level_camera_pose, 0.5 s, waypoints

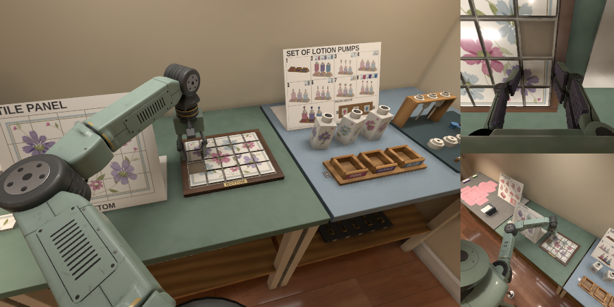R -122 474 526, 0 100 0, -97 0 -23, 56. Base. Camera 512, 0 68 74, 100 0 0
R469618381500600500403500477056 B500500500

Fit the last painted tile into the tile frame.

R473602360501600500409500459062
